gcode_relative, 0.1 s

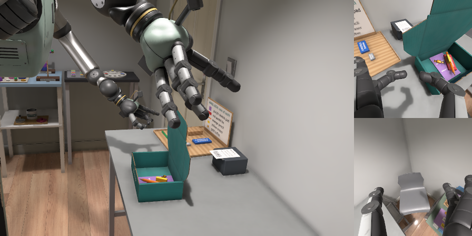R 436 -558 561, 64 -51 -57, -64 -77 -4, 126, tips 0 -76 145, 23 102 129, 0 74 147, -23 102 129. L 481 271 167, 70 -41 -58, -50 -87 0, 22, tips 0 21 129, 23 -100 131, 0 -19 131, -23 -103 129. Base. Camera 252 -997 695, 25 90 -35, 97 -24 8

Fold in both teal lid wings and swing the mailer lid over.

T1 G91 G1 X5.7 Y5.8 Z-10.5 A5.1 B-2.3 C-2.5 S126.1
T2 G91 G1 X0.0 Y0.0 Z0.0 A0.0 B0.0 C0.0 S22.7
